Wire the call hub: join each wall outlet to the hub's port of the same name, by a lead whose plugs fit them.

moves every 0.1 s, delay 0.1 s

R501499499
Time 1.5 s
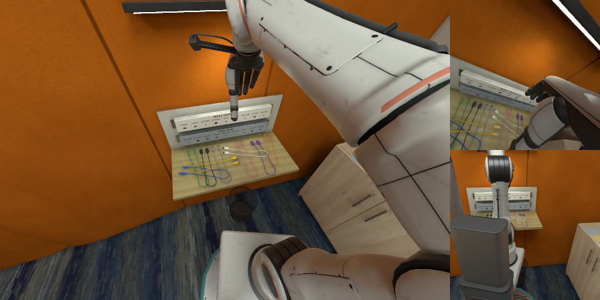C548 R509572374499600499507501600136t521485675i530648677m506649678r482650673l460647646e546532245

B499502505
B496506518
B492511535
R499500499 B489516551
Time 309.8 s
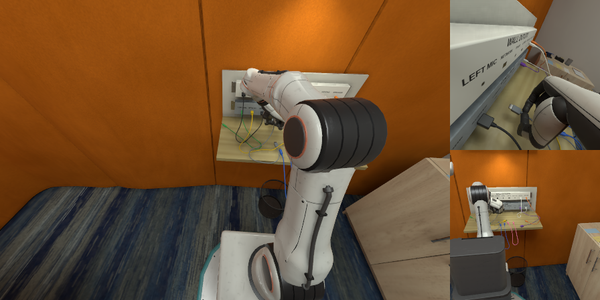C548 R564625405504598518599498487000t525556654i527575656m509563590r485561580l468559573e538538292

Ri500497499
hold
R500499498
hold
hold
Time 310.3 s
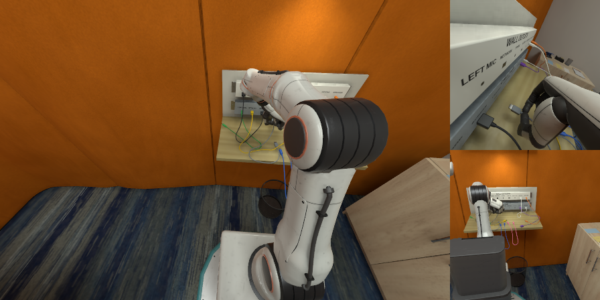C548 R564624405504598519599498487000t525556655i526575656m509563590r486561580l469559573e538537292

hold
R502497507500499501500
R503495515500498503500
R503494517500498504500
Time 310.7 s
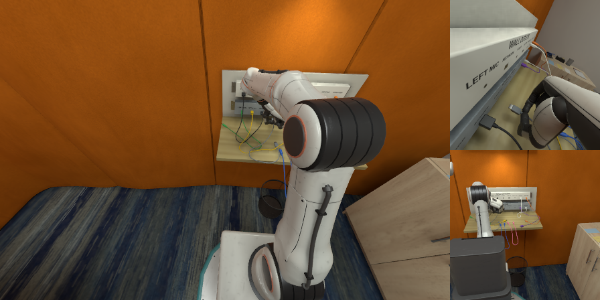C548 R565624408503598519599499489000t525556655i526575656m509563590r486561580l469559573e538538292

R503495514501499503500t501505498i501496498
R502496510501499502500t501506497i501495497
R501498507t501505498i501496498
R501499505t500504498
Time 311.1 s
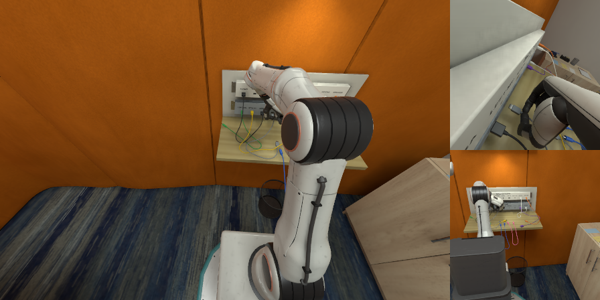C548 R565622414498598519599504490000t525556655i527575656m509563590r486561580l469559573e538540297

R501499504
R501499504
R501499503501500500500
R501498501505500499500
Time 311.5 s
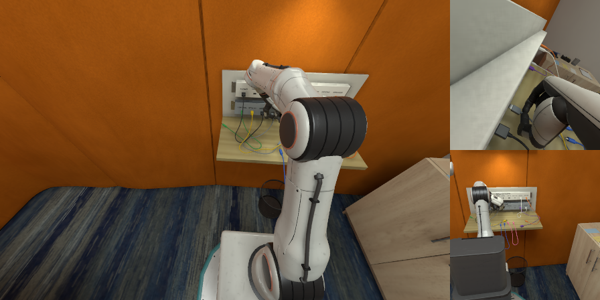C548 R566622416498598519599504490000t524556655i527575656m509563590r486561580l469559573e538541299

R500497499509500499500
R500497501507500500500
R501498503503500500500t501505498
Ri501495497
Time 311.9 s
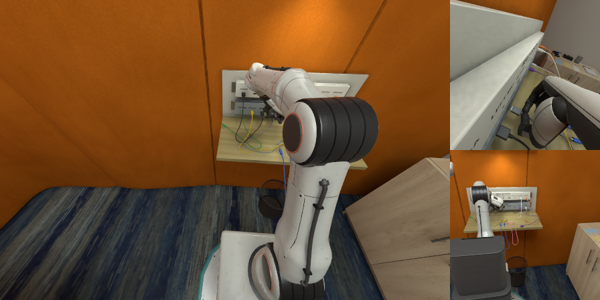C548 R566622417499596528599504490000t524556655i527576657m509563590r486561580l469559573e538539296

Rt501505497i501495497
Rt501505497i501494497
Rt501506497
Ri501493497m500500501r500500501
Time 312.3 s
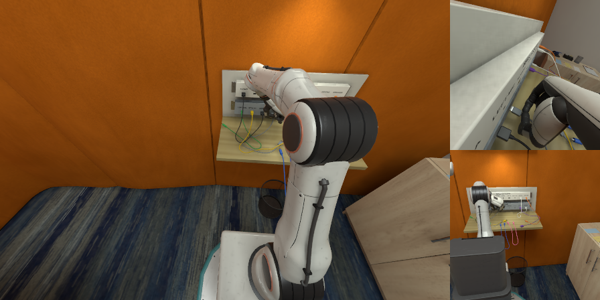C548 R566622417499596528599503490000t524558654i527574656m509563590r486561580l469559573e538539296

R500499502t501507497m500500503r500499502l501499502
R500499504i501492496m500499504r500499503l501499503
R501499505t502508496
R500499499t502509496i502491495m500500502r500500502
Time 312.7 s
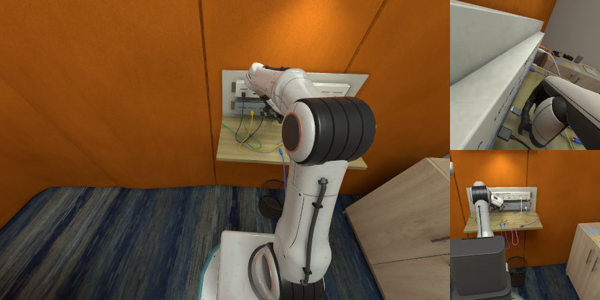C548 R566622418499596528599503490000t524558654i527575656m509563593r486560583l469558575e538539296

R500500499i502490495
R500500499t502510495
Ri502489494r500500499
Rt502510494m500500499
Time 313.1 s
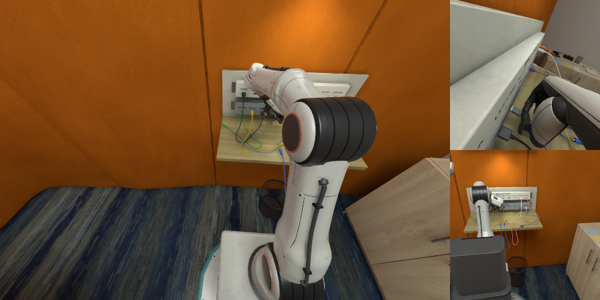C548 R566622418499596528599503491000t524558654i527574656m509563594r486560584l469558576e538539296

Ri502490494m500500498r500500498l500500499
R501499500t501505497i501495497m500500496r500501496l500501497
R501499502t500500499i500500499m500501496
R501499504t500499500i500501500
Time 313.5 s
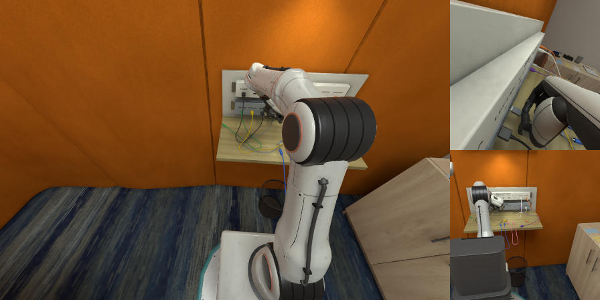C548 R566622418499596528600503491000t524558654i527574656m510563592r486560582l469558574e538539296

R501499505t500499500m500500502r500500502l501499502
R501498507m500499505r500499504l501499503
R501498508t501504498i501494497m500499506r500499504l501499504
R500498508t502511494i503487492m500500503l501499502
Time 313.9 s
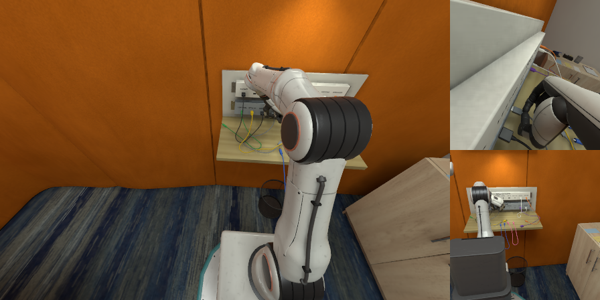C548 R566622419499596527599504490000t524557654i526578657m510563593r486560583l469558575e538540298

R500498510t503516492i504482490m500500499r499500499l501500499
R500498512t502510495i503485492m500500496r499501496l500501497
R500500511t501505497i502492496m500500496l500501497
Rt501500500i501497499m500501496r500501496l500501497
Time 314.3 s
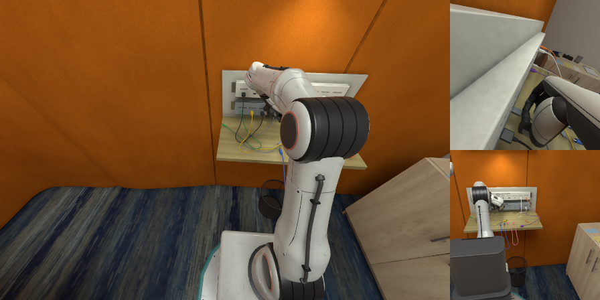C548 R566622420499596528599504490000t525560652i528575655m510563592r485560582l469558574e539540299

R500500512t500498502i499499501m500501496r500501497l500501497
Rt500499502i499498501m500501500r500501500l501500500
Rt500500501m499499505r500499505l501499504
Rt500501501i500497500m499499508r500498506l501498506
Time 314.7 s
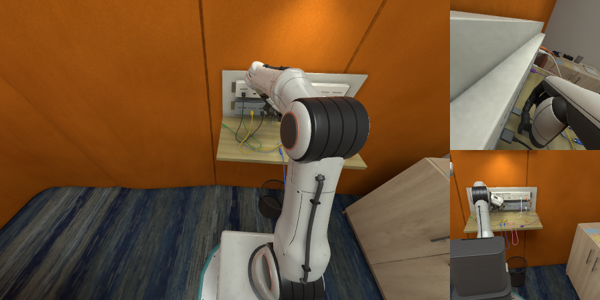C548 R566621420499596528599504490000t525559652i527576655m510564589r486561580l469559572e539540299

R501502506t500499501i500498500m500499507r500498505l501498505
R501500499t500495502i500504501m500499507r500498506l501498505
R501500497t500491502i499508501m500500507r500499507l501499506
R501500497t500491502i499509501m500500507r500499507l501499506
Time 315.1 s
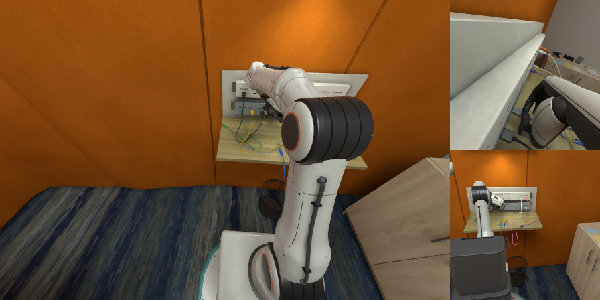C548 R566621419499596529600503491000t524556653i526578656m509561599r486558588l470556580e539540297

R500500497i499505501m500500503r500500503l500500503
R500499497t500496501m500500503r500500502l500500501
R500496496t500499500
R500491494
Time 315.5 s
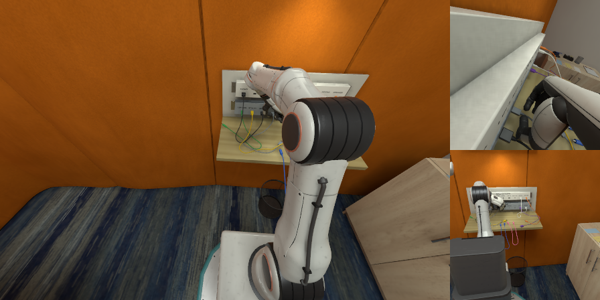C548 R566621418499596528600503491004t524548655i525585657m509562605r486557593l469555584e539540296

R500488493
R500486491
R503490485499497500500
R507497477497491499500
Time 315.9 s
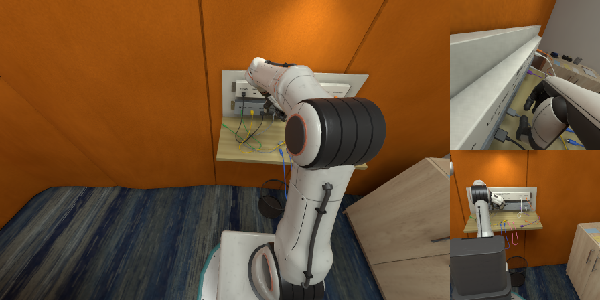C548 R566616415499596528600503491004t524548655i525585657m509562606r486557594l469555584e539538293

R511502470496487498500
R512503466496485497500
R513505464495484497500
R515507464495484497500
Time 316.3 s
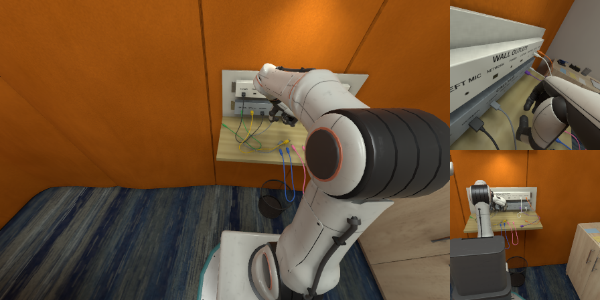C548 R570617402497598522599500512004t524548655i525585657m509562606r486557594l469555584e540533279

R517510465495485497500
R518513464495485497500
R519515463495484497500
R520515463495484497500
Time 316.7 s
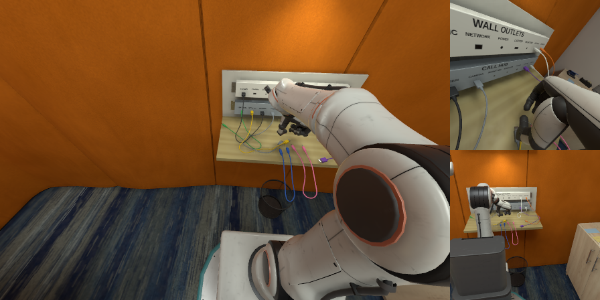C548 R578623386497599514593498536004t524548655i525585657m509562606r486557594l469555584e541531263

R519515465495485497500
R518515466496486497500
R516513471496488497500
R513509477497490498500
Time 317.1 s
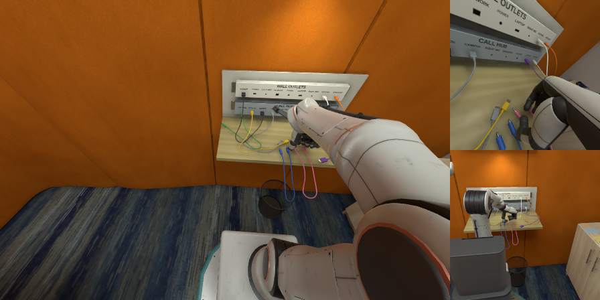C548 R586629371499600507582497556004t524548655i525585657m509562606r486557594l469556584e539531249

R507505487498494499500
R503502494
hold
hold
hold
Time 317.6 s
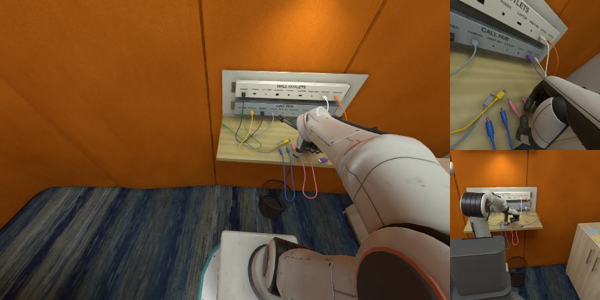C548 R589631366500600505578497563004t524548655i525585657m509562606r486557594l469555584e537532245

hold
hold
R500500501
hold
hold
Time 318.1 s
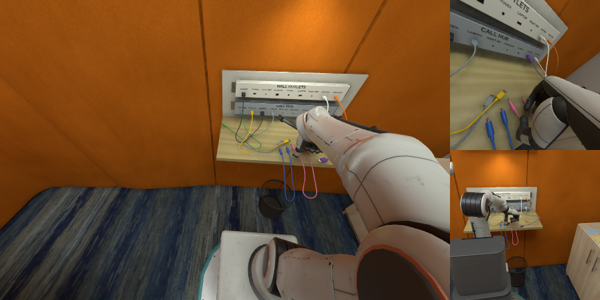C548 R588631366500600505578497562004t524548655i525585657m509562606r486557594l469555584e537532245

hold
R504500499500507500500
R508500499500514500500
R509499499500517500500
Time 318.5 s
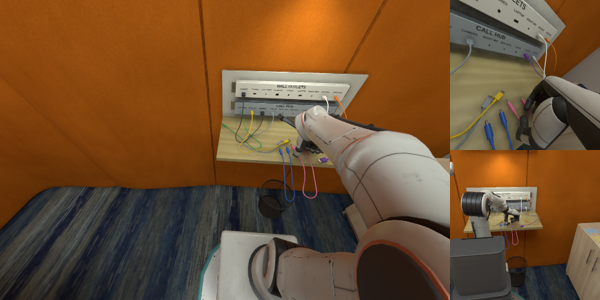C548 R590632366500600505582497557004t524548655i525585657m509562606r486557594l469555584e537532246

R509498499500517500500
R509499498500517499500
R509500499499517499500
R509500499499517500500
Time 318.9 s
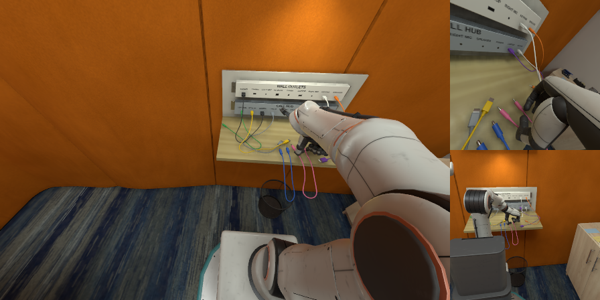C548 R594631365501600505594497534004t524548655i525585657m509562606r486557594l469555584e539531251

R509499499500517500500
R509500498500517500500
R508500499499516500500
R505500500499510499500
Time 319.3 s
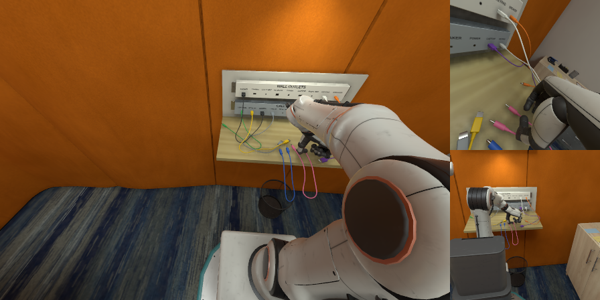C548 R597631365502600505599498511004t524548655i525585657m509562606r486557594l469555584e541531258

R502500500
hold
hold
R498504502500493500500
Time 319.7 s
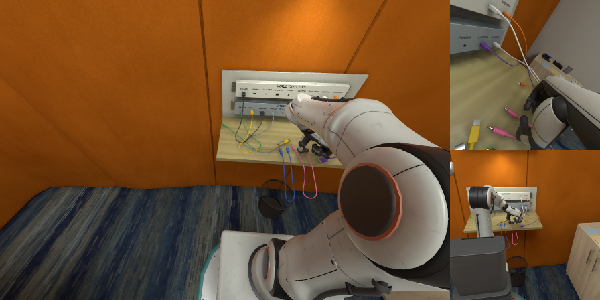C548 R598631365503600503600497502004t524548655i525585657m509562606r486557594l469555584e542531262

R497509505500486500500
R497510504500487500500
R498509503500491501500
R499509502501495501500
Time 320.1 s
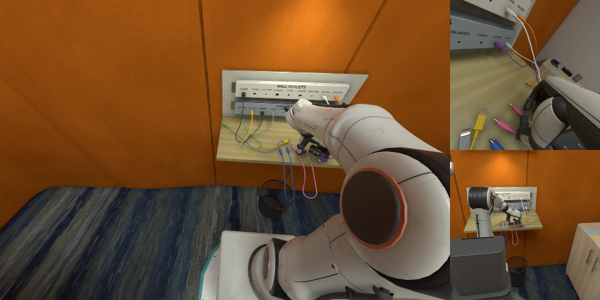C548 R597635366502600503598497518004t524548655i525585657m509562606r486557594l469555584e542531260

R500508500501498500500
R499507499t500503501i500498501
Rt500504501i500496501
R500507499
